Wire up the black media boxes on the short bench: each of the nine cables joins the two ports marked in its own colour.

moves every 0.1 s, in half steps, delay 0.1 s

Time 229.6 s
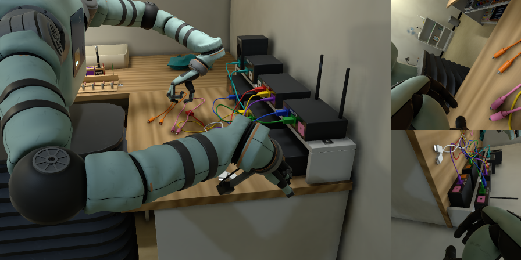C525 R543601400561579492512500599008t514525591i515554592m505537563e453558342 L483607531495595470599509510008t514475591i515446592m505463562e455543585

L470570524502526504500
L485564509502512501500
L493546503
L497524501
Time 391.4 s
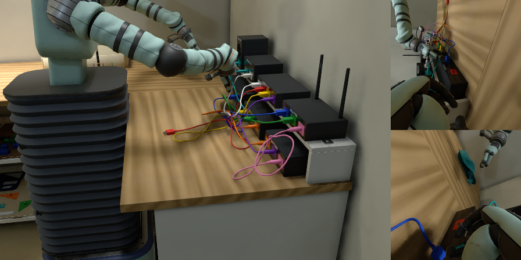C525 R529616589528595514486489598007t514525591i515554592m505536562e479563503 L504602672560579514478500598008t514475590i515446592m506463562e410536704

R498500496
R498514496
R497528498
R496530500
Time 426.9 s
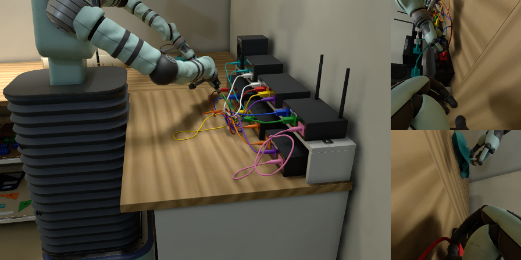C525 R522625614547586518500480598000t513529591i516541592m506538552e472574519 L498613670545585529446500584008t514475590i515446592m506463562e410537704

R504496500
R507496500
R509496497
R511496498t502510496i502492495
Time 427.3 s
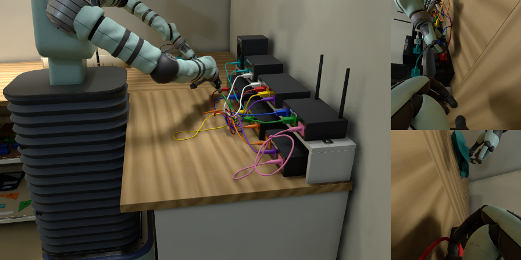C525 R523625615547586518500479598000t513529591i516541591m506538552e473573520 L498613670545585529446500584008t514475590i515446592m506463562e410537704

R513496499t502511495i502491494
R512498496t502513494i502490493
Rt503514494i503489492
R509498497t503515493i503488491
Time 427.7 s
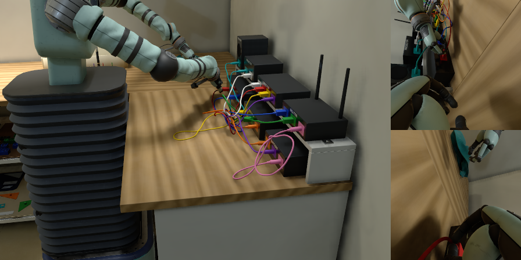C525 R524625615547586518500479598000t514529590i516541591m506538552e473572521 L498613670545585529446500584008t514475590i515446592m506463562e410537704

Rt503516492
Ri503487491
R510498495
R514498497
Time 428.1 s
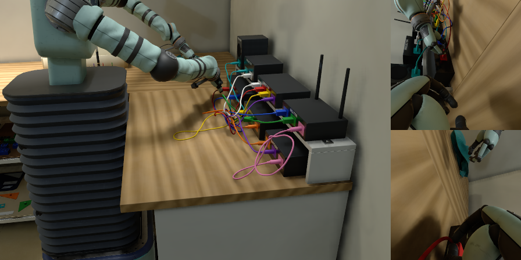C525 R524625615547586518500479598000t514529590i516541590m506538552e473572521 L498613670545585529446500584008t514475590i515446592m506463562e411537704

R517498496
R519498496
R519498496
R516498498
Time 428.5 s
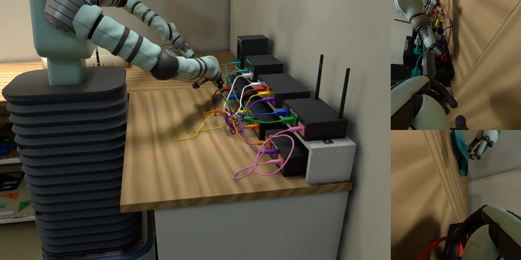C525 R526625615547586518500480598000t514529590i516541590m506538552e474572522 L498613670545584529446500584008t514475590i515446592m506463562e411537704

hold
hold
R509496497
R507494497
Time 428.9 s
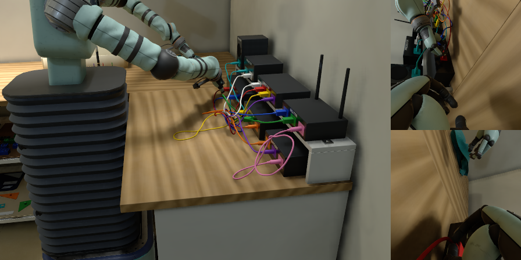C525 R526625615547586518500479598000t514528589i517540590m506538552e474571523 L498613670545584529446500584008t514475590i515446592m506463562e411537704

R507494497
R507496497
hold
hold
Rt502514494i502491493m500500501
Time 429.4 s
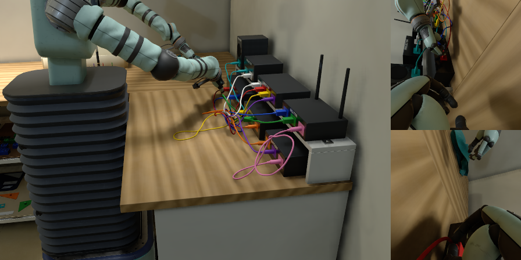C525 R526625615547586518500479598000t514528590i517540590m506538552e473572522 L498613670545585529446500584008t514475590i515446592m506463562e411537704

Rt501505499i500502499m500499504
Rt500494501i498515501m499499508
Rt500490502i497520502m499500505
Rt499488502i497519501m500501504
Ri497517501m500500502
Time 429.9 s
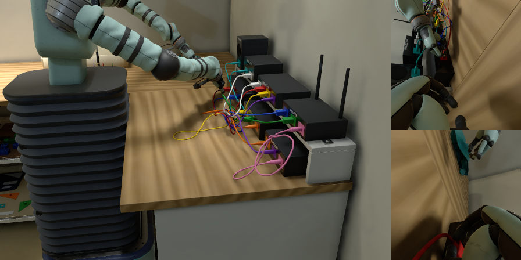C525 R527625615547586518500479598007t514524590i516550589m505537559e474571522 L498613670545585529446500584008t514475590i515446592m506463562e411537704

Rt499495499i499505500m500499503
Rt500500499i500499500
hold
Rt500502500m500500501
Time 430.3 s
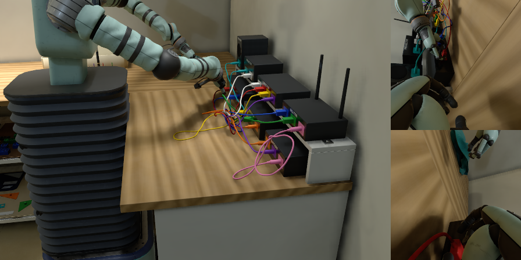C525 R527625615547586518500480598021t514516591i513563591m505536562e474571522 L498613670545585529446500584008t514475590i515446592m506463562e410537704

R488484497i500499500
R472464496
R447454490
R420456480499500502500e473540454
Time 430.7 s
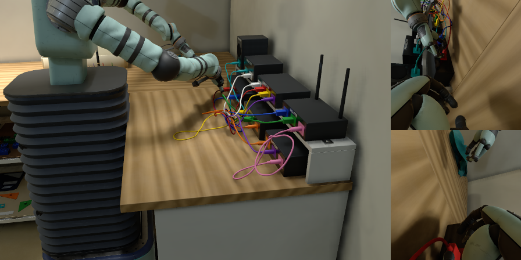C525 R525621614547586518500480598019t514518591i514561591m505536562e474572520 L498614670545585529446500584008t514475590i515446592m506463562e410537704

R412458470496500502500e468542453
R421456464492502502500e498500451
R429456462491500503500e553420446
R452470467492500505500e556412460
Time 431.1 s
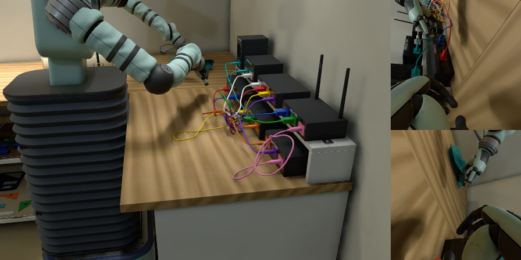C525 R508612608547587515501483598018t514518591i514561591m505536562e470577508 L498613670545585529446500584008t514475590i515446592m506463562e410537704

R481488481495500504500
R494496494
hold
hold
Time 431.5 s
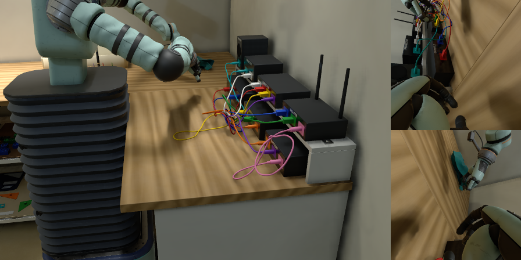C525 R502609604545588512501486599018t514518591i514561591m505536562e477566503 L498614670545585529446500584008t514475590i515446592m506463562e410537704

hold
R489484484496486507500e506482487
R479470470491472513500e513466473
R470460457486462517500e514456466
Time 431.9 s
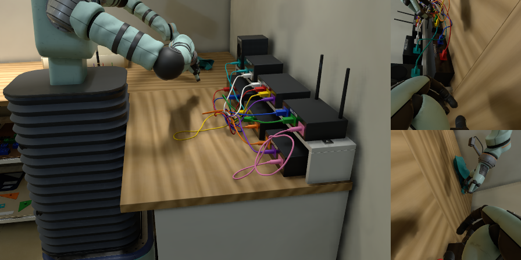C525 R500607602541590513495489599018t514518591i514561591m505536562e478565502 L498613670545585529446500584008t514475590i515446592m506463562e410537704

R465456451484456518500e518442469
R467456455483458515500e520436477
R472464463484466514500
R482478479491480511500
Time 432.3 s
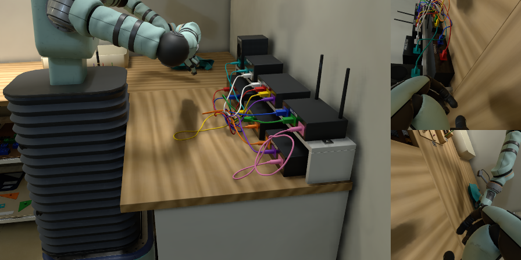C525 R493599593527595512467498594018t514518591i514561591m505536562e481553495 L498613670545585529446500584008t514475590i515446592m506463562e410537704

R494490491497492505500
hold
hold
hold
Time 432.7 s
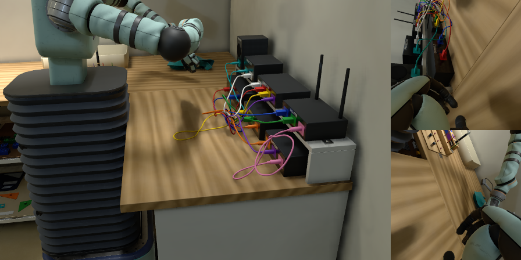C525 R492597591523597510461500592018t514518591i514561591m505536562e482549494 L498613670545585529446500584008t514475590i515446592m506463562e410537704

hold
hold
hold
hold
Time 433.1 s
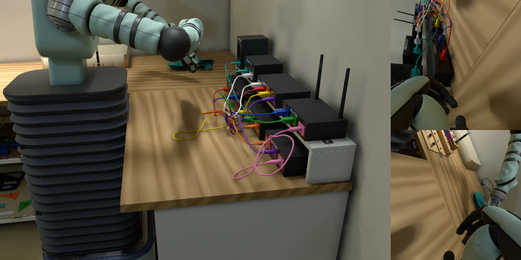C525 R492597591523597510461500592018t514518591i514561591m505536562e482549494 L498613670545585529446500584008t514475590i515446592m506463562e410537704

hold
hold
hold
hold
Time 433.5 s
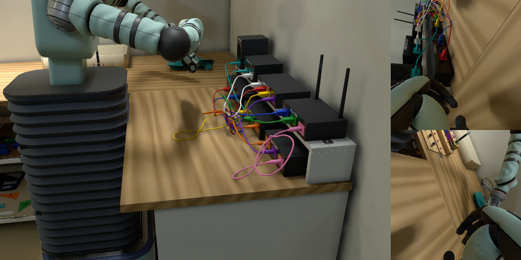C525 R492597591523597510461500592018t514518591i514561591m505536562e482549494 L498613670545585529446500584008t514475590i515446592m506463562e410537704

done
